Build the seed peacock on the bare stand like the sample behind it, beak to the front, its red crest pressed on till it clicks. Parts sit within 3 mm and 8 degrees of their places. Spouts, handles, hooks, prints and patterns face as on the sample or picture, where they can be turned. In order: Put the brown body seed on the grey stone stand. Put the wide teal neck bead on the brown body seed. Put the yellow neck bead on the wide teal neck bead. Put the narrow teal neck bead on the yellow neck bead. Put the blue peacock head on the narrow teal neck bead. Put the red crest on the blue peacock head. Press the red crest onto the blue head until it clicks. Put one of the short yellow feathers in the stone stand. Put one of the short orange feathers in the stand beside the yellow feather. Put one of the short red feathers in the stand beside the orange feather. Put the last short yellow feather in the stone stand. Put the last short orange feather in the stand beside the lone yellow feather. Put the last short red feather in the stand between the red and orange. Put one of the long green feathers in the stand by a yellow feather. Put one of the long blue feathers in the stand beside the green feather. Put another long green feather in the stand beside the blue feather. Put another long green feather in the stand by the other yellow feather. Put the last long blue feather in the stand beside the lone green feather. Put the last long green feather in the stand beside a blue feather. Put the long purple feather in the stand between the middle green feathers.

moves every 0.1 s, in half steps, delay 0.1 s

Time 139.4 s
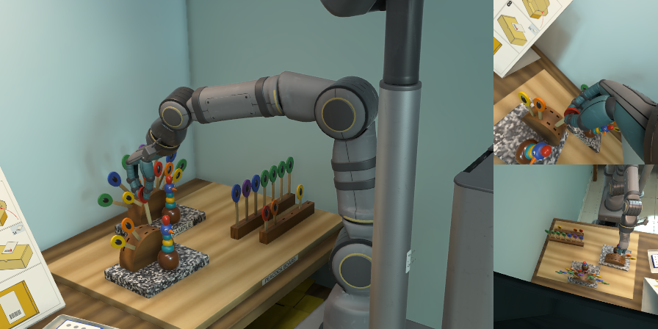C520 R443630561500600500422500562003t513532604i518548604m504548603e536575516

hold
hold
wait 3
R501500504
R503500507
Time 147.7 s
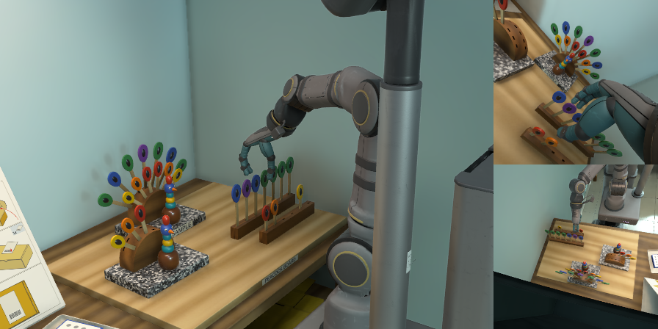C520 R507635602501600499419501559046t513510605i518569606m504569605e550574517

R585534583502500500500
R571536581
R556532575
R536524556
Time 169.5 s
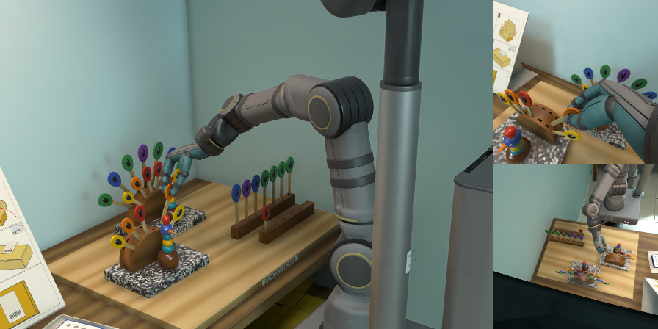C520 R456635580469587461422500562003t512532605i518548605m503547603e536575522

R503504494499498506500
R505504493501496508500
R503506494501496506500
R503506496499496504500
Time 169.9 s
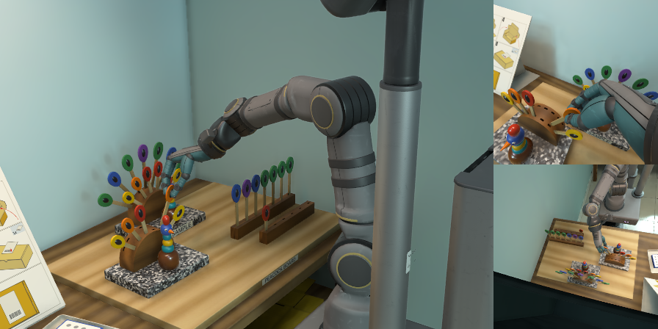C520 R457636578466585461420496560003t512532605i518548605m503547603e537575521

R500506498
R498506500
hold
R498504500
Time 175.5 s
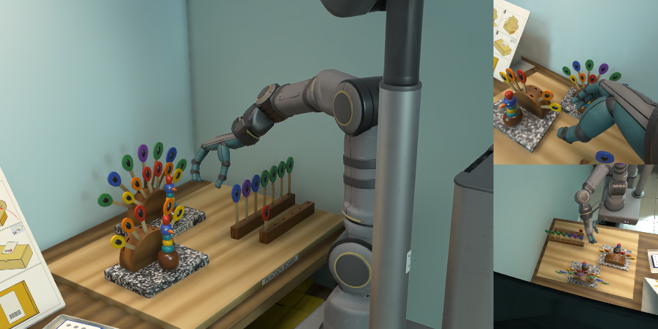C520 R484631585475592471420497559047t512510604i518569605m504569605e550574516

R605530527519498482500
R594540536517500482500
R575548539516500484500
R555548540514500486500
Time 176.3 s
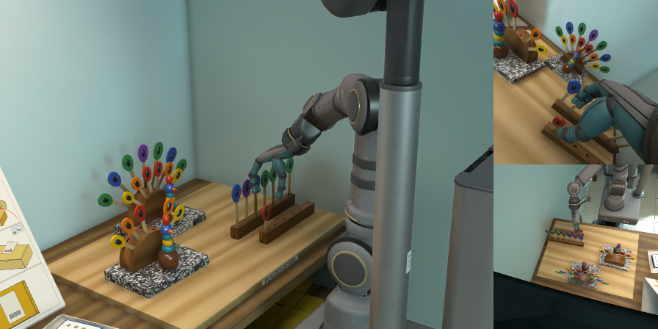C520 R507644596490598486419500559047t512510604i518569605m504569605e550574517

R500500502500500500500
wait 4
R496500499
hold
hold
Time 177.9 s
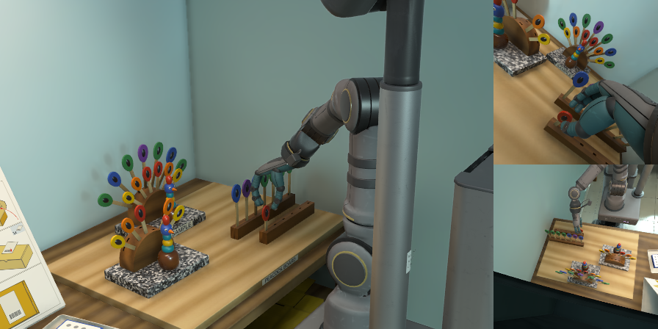C520 R506652595490598486419500559028t513520604i518559605m504560605e547574519

R496522497t500502501m500495500
R498512500t500503501
Rt500501500i500498500
Rt500506499i499496499m500498500
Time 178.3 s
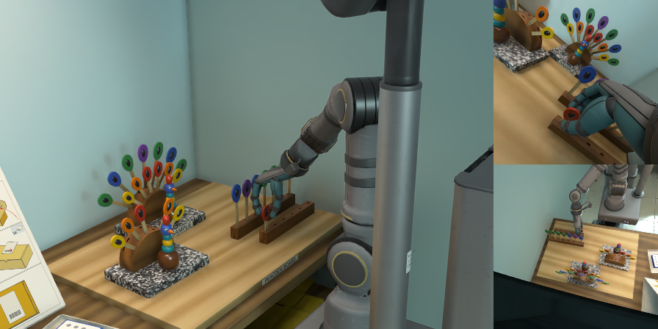C520 R506655595490598486419500559021t513522605i518555605m504555605e546574520

Rt500502500i499500500m499500500
Ri500501500
Rt500504500i501498500m500497500
Rm500496499
Rt500505500m500496499
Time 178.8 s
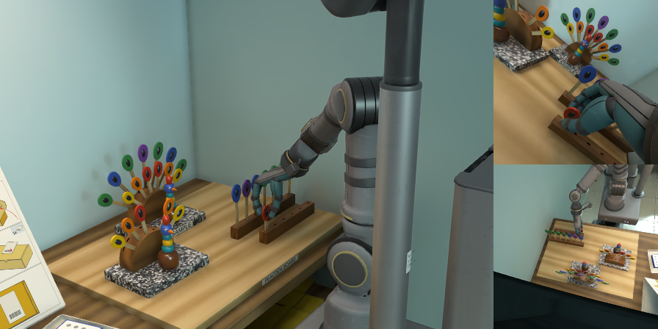C520 R506655595490598486419500559014t513526604i518553605m503553605e546574520

Rt500505500i500497500m500495499
Rt500505500i500496500m500496499
Rt501506499i500496499m500496498
Rt501507498i499495498m500496498
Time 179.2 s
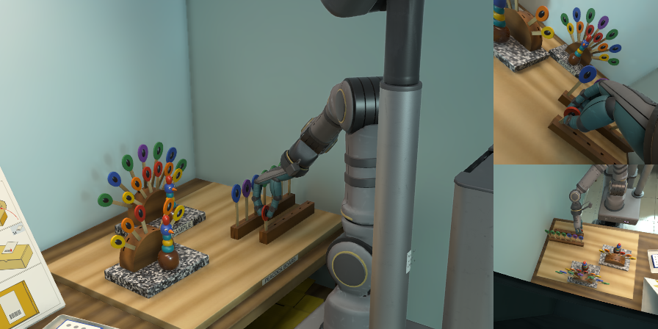C520 R506655595490598486419500559006t513531605i518550605m503549604e546574520

Rt501508498i499495498m501496498
Rt500508498i499495498
Rm501496498
Rt499509497
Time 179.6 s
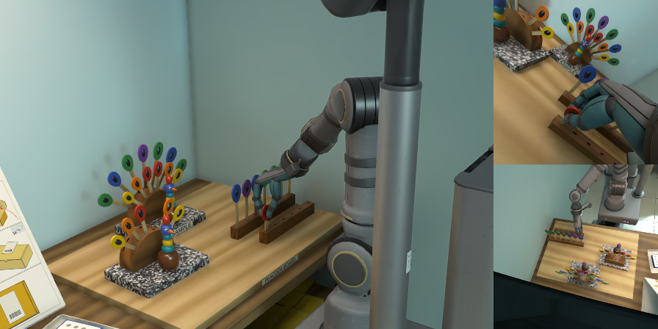C520 R506655595490598486419500559003t513532605i518548604m504547603e546574520

Rm500496499
Rt499510497i500495498
hold
hold
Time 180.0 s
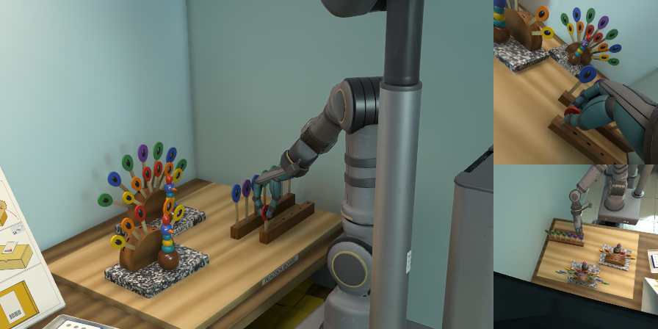C520 R506655595490598486419500559003t513532605i518548604m504547604e546574520

R498494500
R498488500
R500476502
R500466502
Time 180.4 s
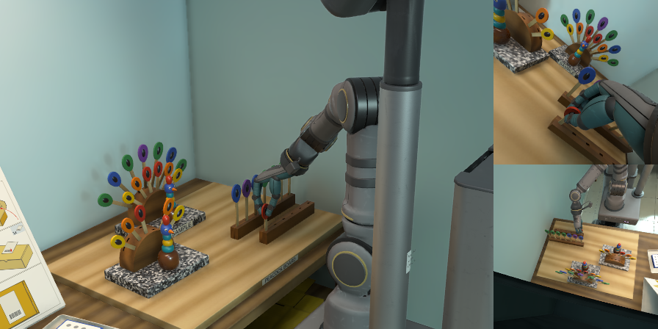C520 R506652595490599486419500558003t513532605i518548604m504547604e547574519

R500456502
R496452499
R485450494
R469454488
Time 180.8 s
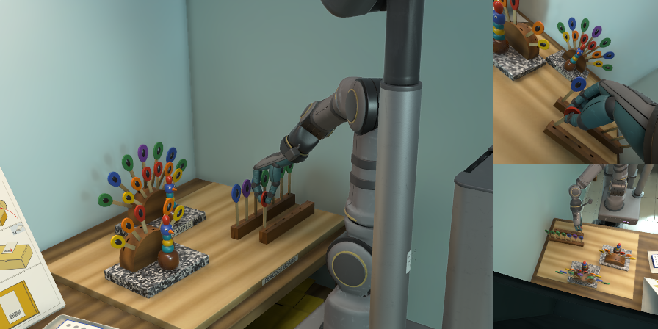C520 R504644594490599486419500559003t513532605i518548604m504548604e551574516

R449458476498500502500
R430462464495500503500
R416466451493502505500
R411468445493502505500
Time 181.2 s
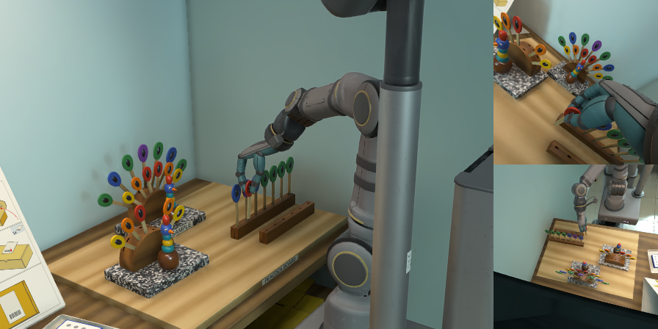C520 R491637587488598484419500559003t513532605i518548604m504548604e553574514

R410470438493502505500
R410470436491502505500
R408472436491504507500
R406476438491504507500
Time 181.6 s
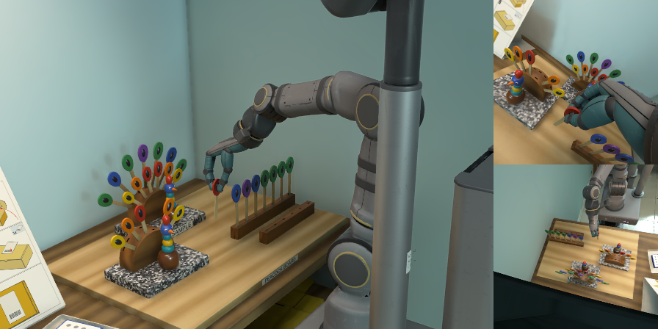C520 R474631575484596479420500561003t513532605i518548604m504548604e554574512

R402484449491502507500
R400490463493502507500
R406498482493502507500
R417504498493502505500
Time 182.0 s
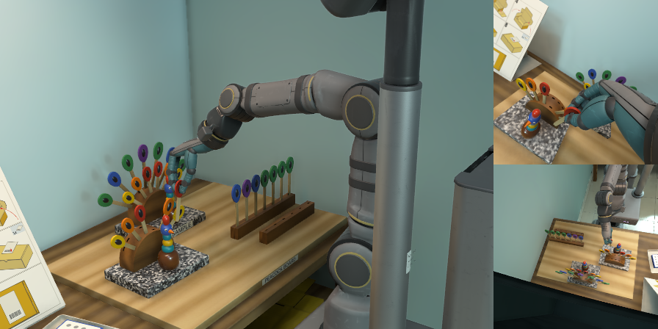C520 R456629569480595475421500562003t513532605i518548604m504548604e547574515

R440508510495502503500
R460508512497502504500
R480504509
hold
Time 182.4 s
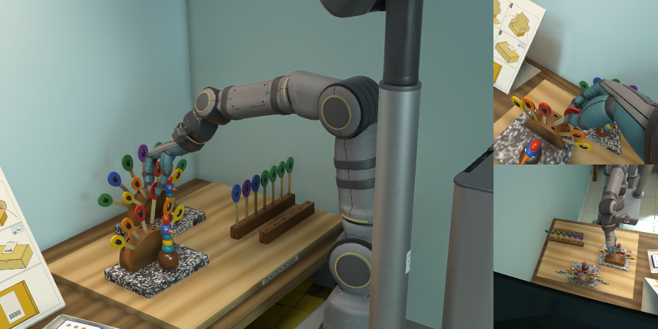C520 R449631570479594473422500562003t513532605i518548604m504548604e539575518

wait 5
R502500502
hold
hold
hold
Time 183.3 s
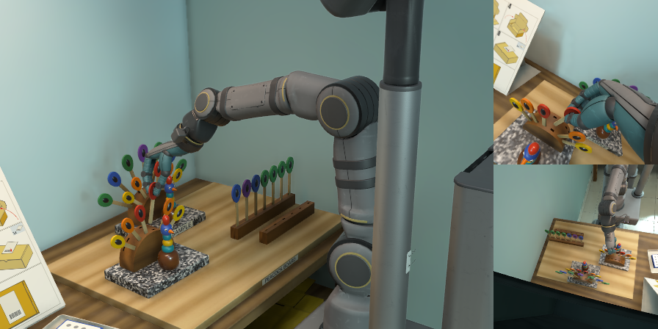C520 R449631571478594473422500563003t513532605i518548604m504548604e539575518

hold
R502500498502498498500
R503502494505494495500
R505506493505494493500
R505506493505494495500
R503506496505496497500
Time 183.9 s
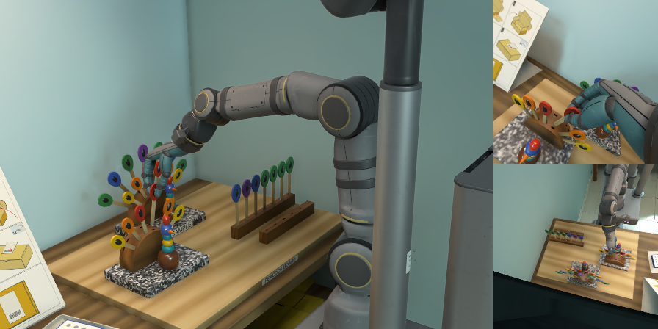C520 R450632569482595475420501560003t513532605i518548604m504548604e540574518

R500506498
R498506502
R498506502
R500504502
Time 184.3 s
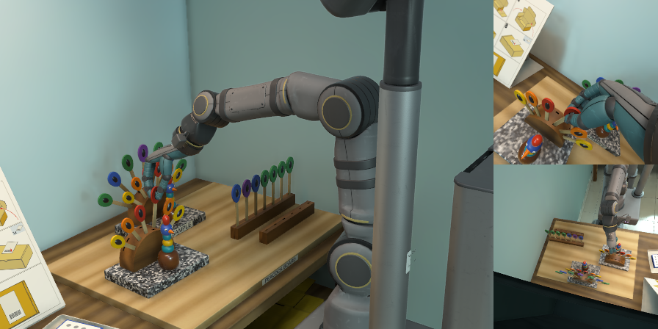C520 R450633569483596477419500559003t513532605i518548604m504548604e540574518

R500504502
R500504502
R500504502
R500504502
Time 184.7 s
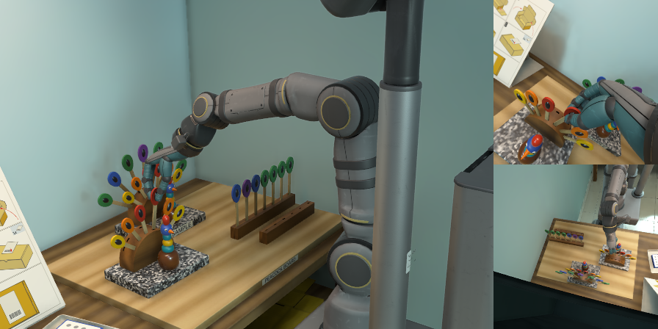C520 R450634569483596476419501559003t513532605i518548604m504548604e540575518

R498506500
R498508500
R498510500
R498510500
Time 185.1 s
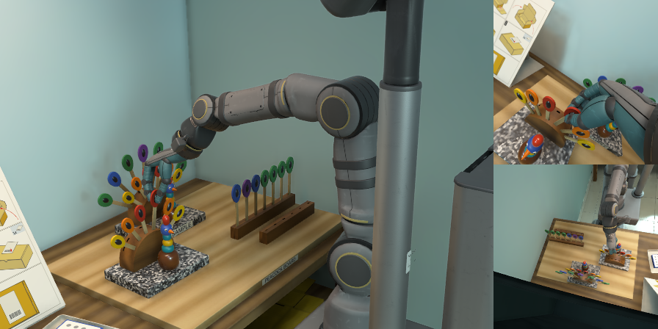C520 R450635569483596477419500559003t513532605i518548604m504548604e539575518

R498512500
R498512500
R498514500
R498512500
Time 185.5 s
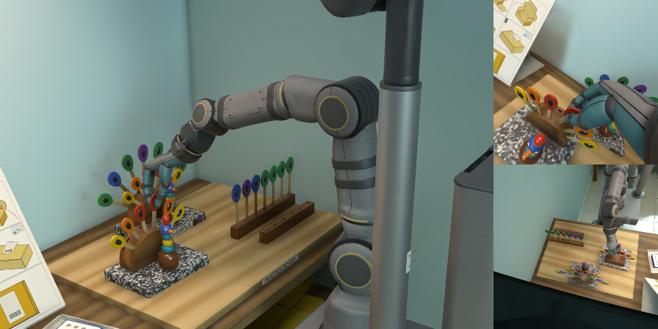C520 R449637569483596477419500559003t513532605i518548604m504548604e539575518

R498510500
hold
hold
hold
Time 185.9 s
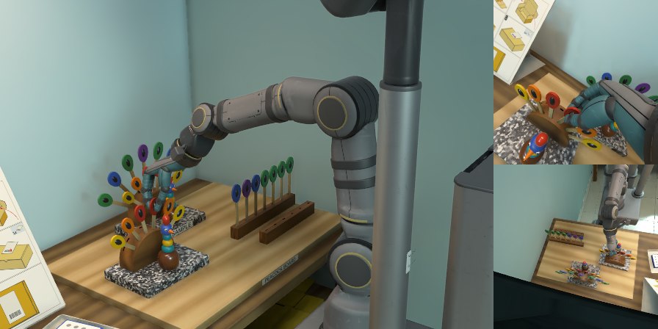C520 R449639569483596476419501559003t513532605i518548604m504548604e538575518

Rt500504499i500497499m500498499
Rt500501500i500499500m500499500
Rt500499500i500501500m500501500
Rt500499500i500502500m500502500
Rt500498500i500503500m500503500
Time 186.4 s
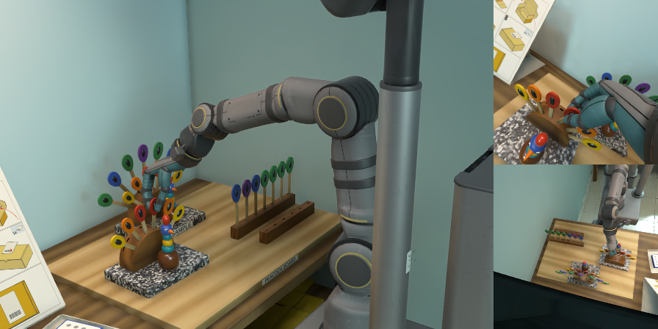C520 R449639569483596477419500559005t513531605i518549604m504548604e538575518

Rt500497500i500503500m500503500
Rt500490500i500509501m500509501
Rt500486499i500514501m500514501
Rt500482499i499518501m500518501
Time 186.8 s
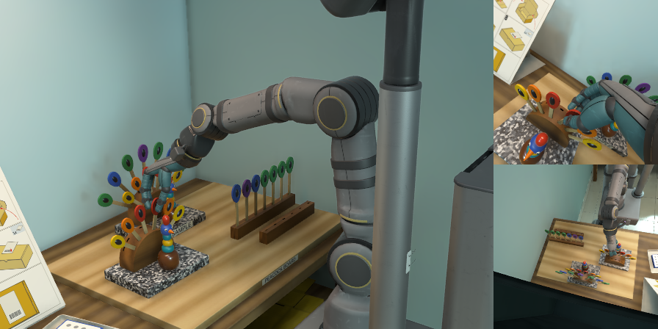C520 R449639569483596477419501559022t513523605i519558605m504557605e538575518

Ri499512500m500512500
Rt500492500i499505500m500506500
hold
hold
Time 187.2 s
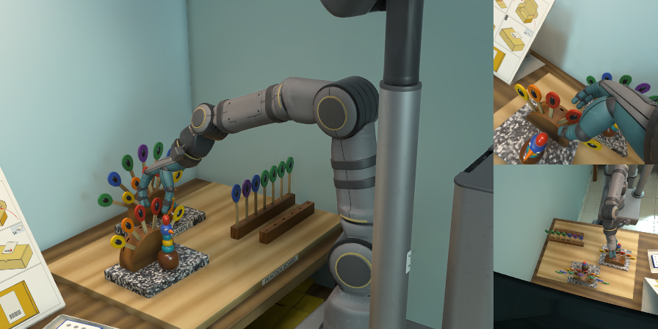C520 R449639569483596477419500559046t513510604i518569606m504569605e538575518

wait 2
R500498502
hold
R502498502
R502496502
R501490504
R503482507
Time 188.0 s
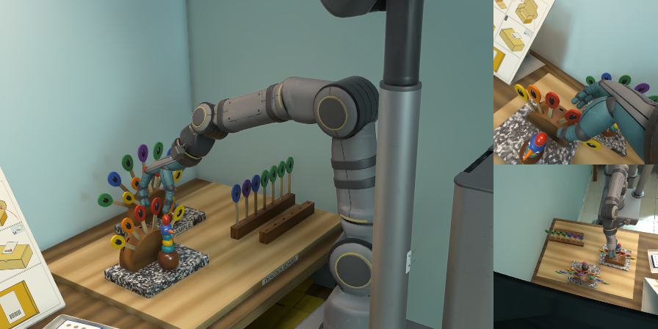C520 R449638569483596477419500559046t513510605i517568606m504569605e538575518

R505474509
R508466513
R515462520
R528466532
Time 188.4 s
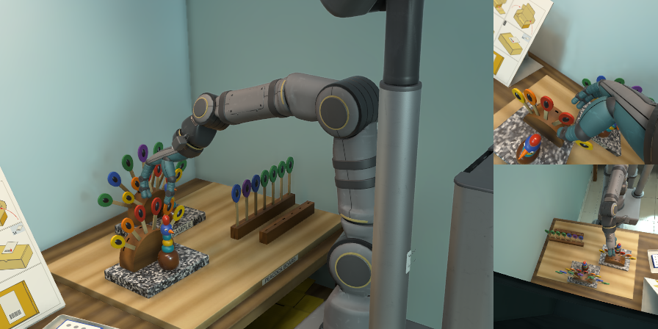C520 R451631572483596477419501559046t513510605i517568606m504569605e539575518

R544476547502500498500
R558486561
R570496573502500498500
R577504582505500497500
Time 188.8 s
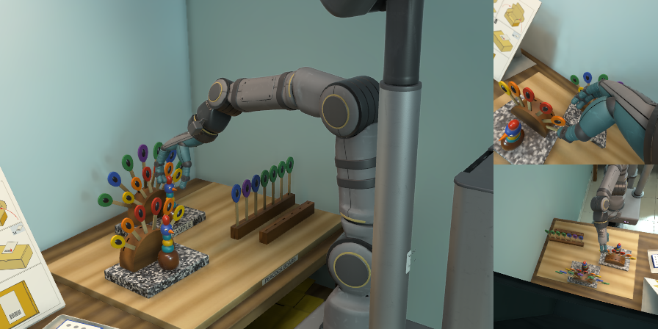C520 R461629581484596478419500559046t513510605i517568606m504569605e541574519

R581506584505500497500
R583508585505500497500
R585508585505500497500
R585508585505500497500
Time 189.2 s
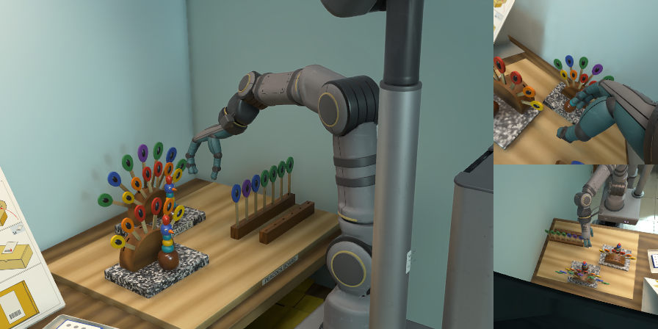C520 R478630598486597481419500559046t513510605i517568606m504569605e539575523

R585508583505500497500
R585510581505500497500
R585512581505500497500
R584512577505500497500
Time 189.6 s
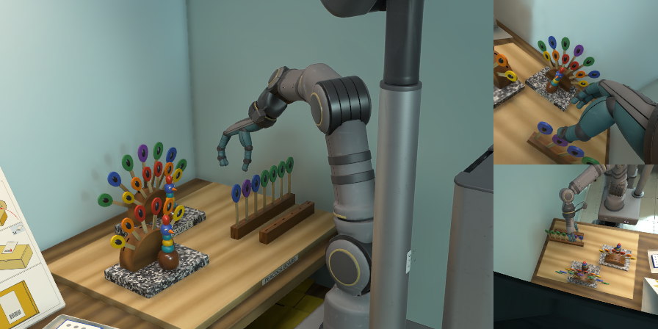C520 R495632613488598483419500559046t513510605i517568606m504569605e536577530

R577512570505500497500
R563510556
R543508539502500498500
R527506524
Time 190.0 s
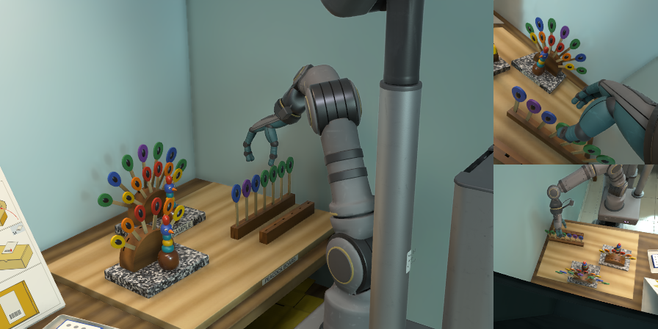C520 R506634623490598485419500559046t513510605i517568606m504569605e535581539

hold
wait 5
R498500500
hold
hold
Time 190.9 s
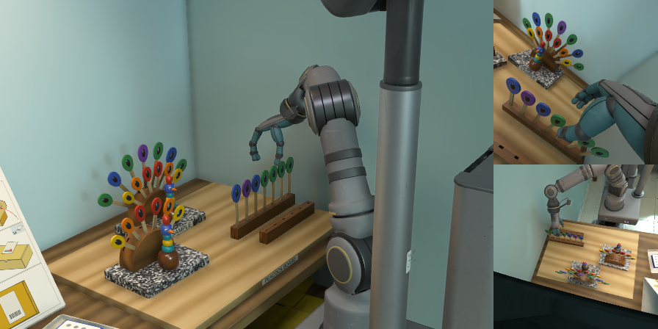C520 R506634623490598485419500559046t513510605i517568606m504569605e535581540

hold
R500506500t500506500i500495500m500495500
R498512500t500511500i500490500m500490500
R498524498t500512500i500488500m500488500
R497534495t500503500i500498500m500499500e492500499
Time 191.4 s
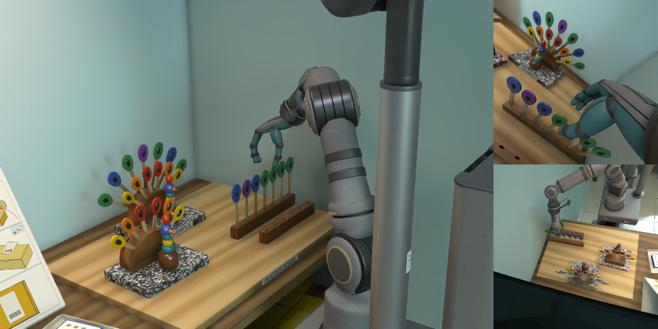C520 R506637623490598485419500559027t513519605i517559606m504559605e534581540

R497540493t500507499i500496499m500498500e490502499
R495540495t500503500i500497500m500497500
R497534495t500502500i500496500m500498500
R498524498t501505499i500494499m500497499
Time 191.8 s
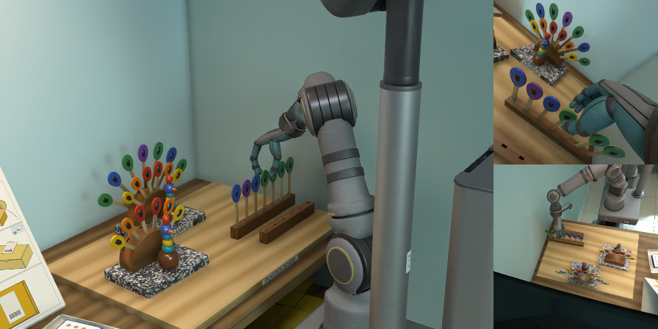C520 R506644622490598485419500559022t513522605i517556606m504557605e533581540

Rt500500499i500499500m499500500
Rt500504499i500497499m500498500
Rt500499501i500502501
Rt500501500i500499500m501500500
Rt500505499i500497499m500499499
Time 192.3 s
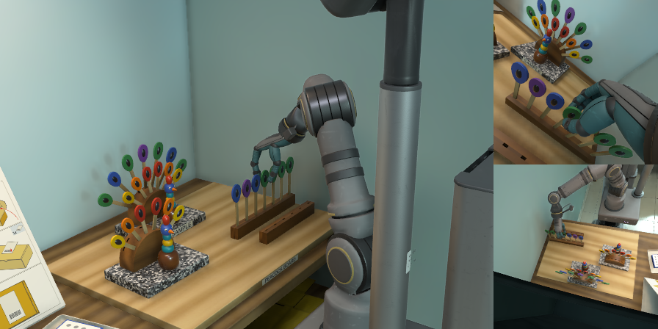C520 R506645622490598485419500559018t513524604i517554605m504556605e533582540

Rt500503500i501498500m500497500
Rt500503501i501497500
Rt500503501i501497500m500497500
Rt500504500i500496499m500496499
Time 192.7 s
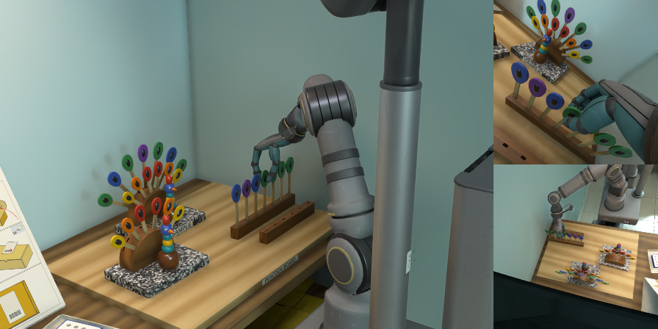C520 R506645622490598485419500559011t513528605i518551605m504553605e533582540

Rt501506499i500496499m500496499
Rt501506499i499496499m500496499
Rt501506499m500496499
Rt500507499i499496499m500496499
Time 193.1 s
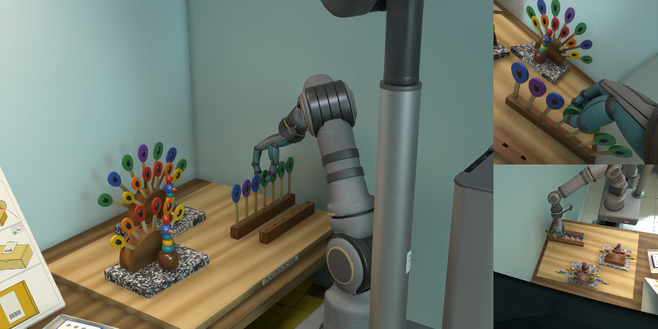C520 R506645622490598485419500559005t513532604i518548605m504550604e533582540

Rt500508497i499495498m500496498
Rt499509497i500495498
Rt499509497
hold
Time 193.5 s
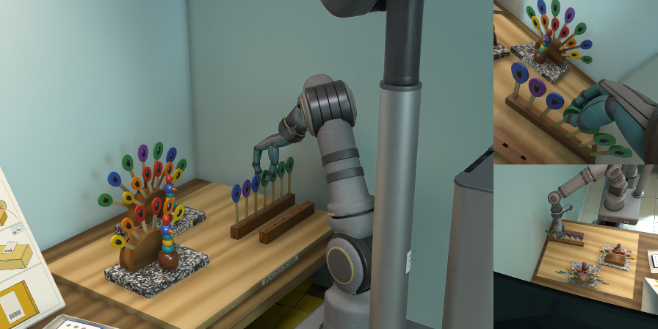C520 R506645622490598485419500559003t513532604i518548604m503549604e533582540

hold
R498494500
R498488500
R500476500
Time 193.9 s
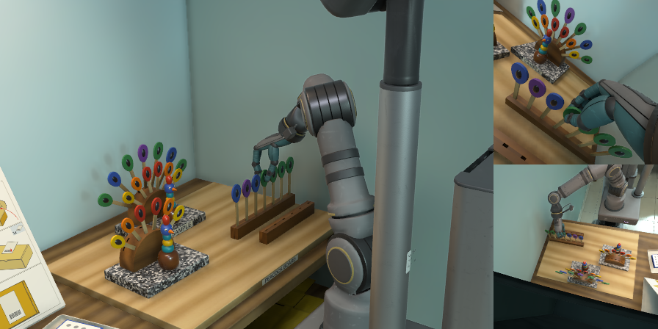C520 R506644622490598485419500559003t513532604i518548604m503549604e533581540

R500466502
R498454502502500500500
R495448503
R483442506505500497500
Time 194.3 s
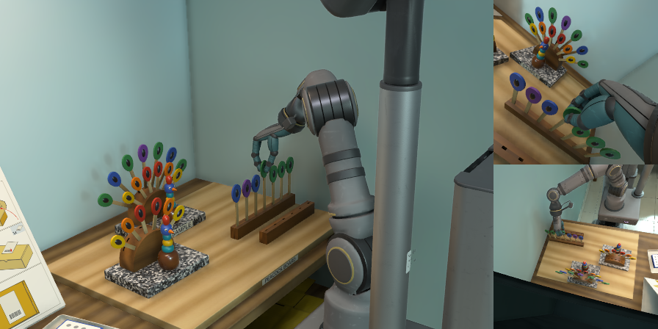C520 R505636622490599486419500559003t512532604i518547604m503549604e534581538

R469440508509500493500
R445440504516500488500
R426442497520502487500
R408448481523502483500
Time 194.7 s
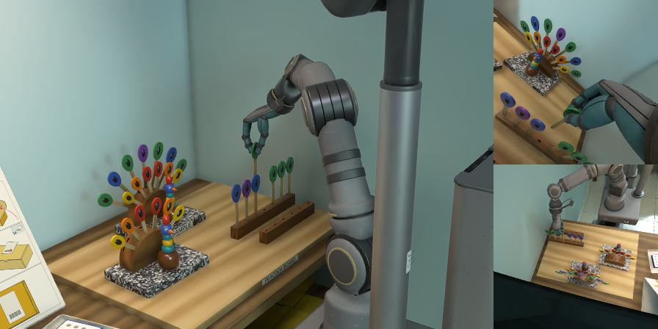C520 R497626623496600494419500559003t512532604i518547604m503549604e532580535

R402452464525502481500
R401460445527500480500
R403468431529500482500
R406476422527500482500
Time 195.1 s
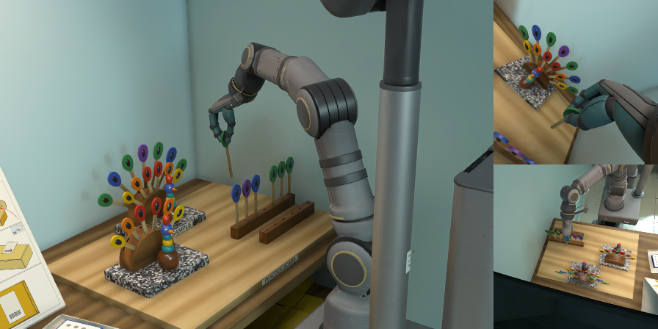C520 R477618613510599513420500560003t512532604i518547604m503549604e532577526

R409482416527502482500
R414488413527502480500
R416492409527502480500
R419496405527502480500
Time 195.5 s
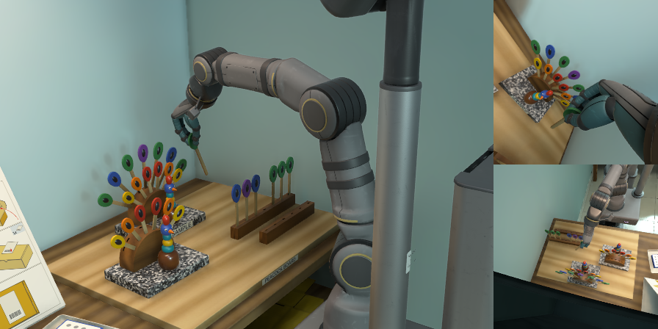C520 R463616599521594527420500561003t512532604i518547604m503549604e533576520

R421500406527502480500
R423506404527502480500
R425512404527500480500
R425516402525500481500
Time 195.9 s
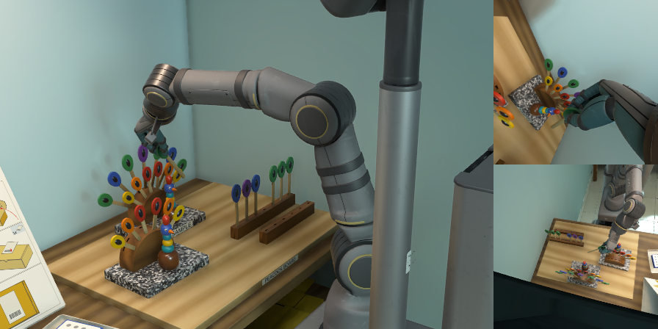C520 R448616582533584543421500561003t512532604i518547604m503549604e526577516

R427522403525502481500
R429528403525502481500e426534455
R431534405525502481500
R433540407521500483500
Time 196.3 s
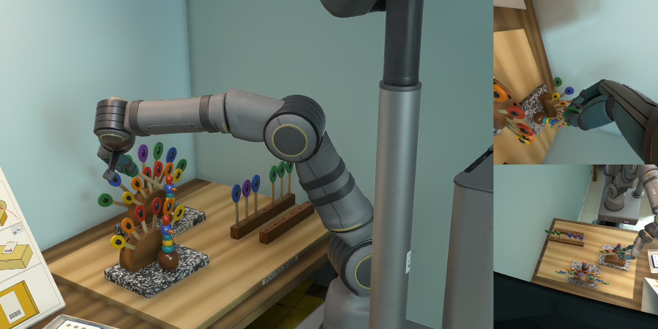C520 R435621564543572555422500562003t512532604i518547604m503549604e513583508

R436548410516500488500
R442558415509500493500
R447566422505500497500
R453568435
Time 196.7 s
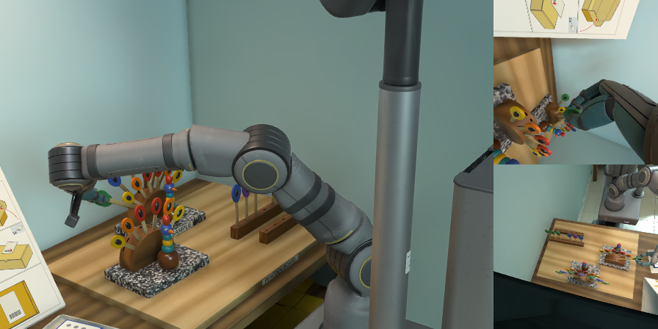C520 R422632546548564560422500562003t512532604i518547604m503549604e501593501

R461564446
R475550464
R485536478
R493518491
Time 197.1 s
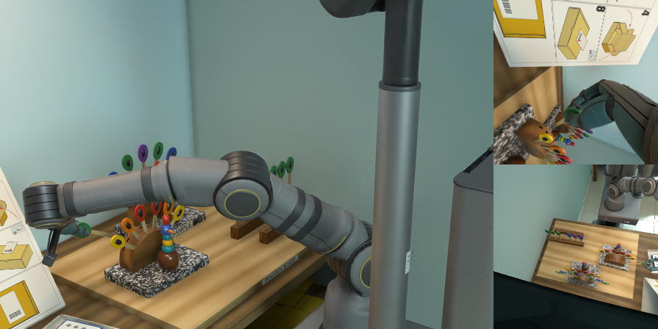C520 R417641539548564560422500562003t512532604i518547604m503549604e495601498

hold
hold
R502500502
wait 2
R500502502500504500500
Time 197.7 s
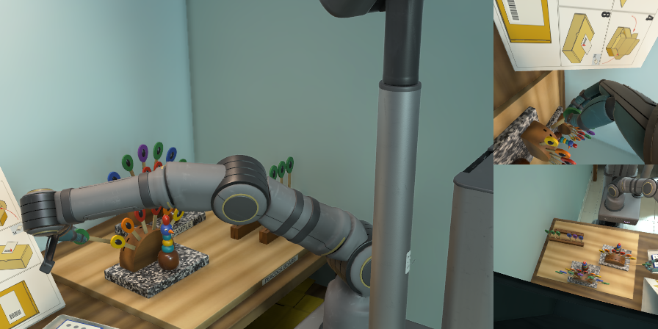C520 R417642539548564560422500562003t512532604i518547604m503549604e495602498

R500506502502508500500
R500510500502510500500
R500510500502510502500
R502510500502510502500
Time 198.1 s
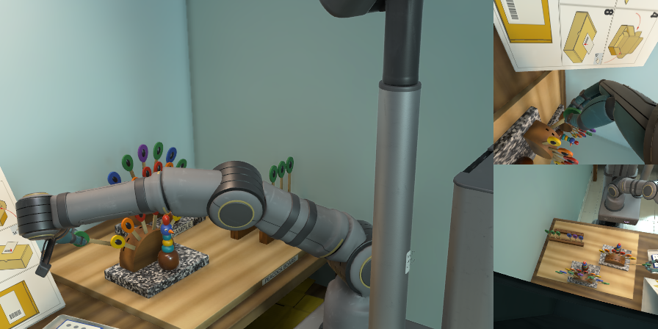C520 R417643539551564558425499566003t512532604i518547604m503549604e492605498

R502508502502510502500
R502506502
R501504504500504500500
R503502507
